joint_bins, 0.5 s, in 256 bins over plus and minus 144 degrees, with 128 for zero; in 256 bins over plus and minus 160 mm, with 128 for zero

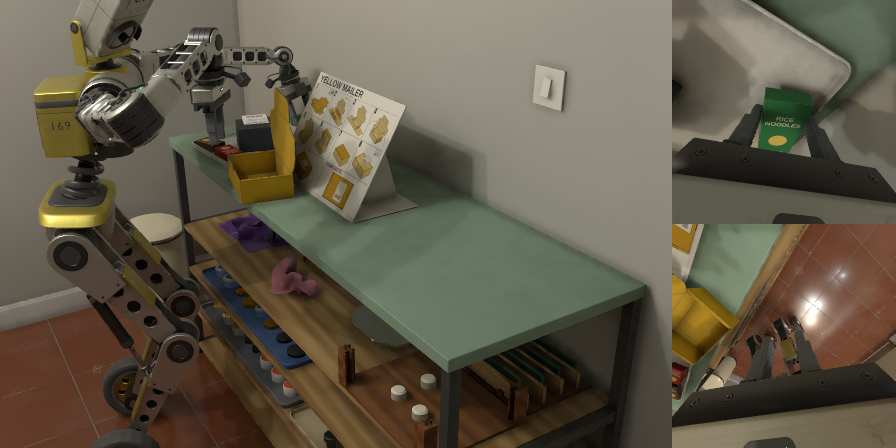R joints 121 69 -88 129 -63 106 -96, 298 -256 233, 3 0 -100, -34 -94 -1, 30. L joints 84 58 -88 54 -83 71 -57, 564 483 44, 27 -11 -96, 76 64 14, 59. Torso joints 352. Base. Camera 332 -1915 751, 12 90 -41, 99 -15 -3

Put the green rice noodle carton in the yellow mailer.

128 128 128 128 128 128 128 70 139 132 130 138 124 140 150 129 128 128 128 128
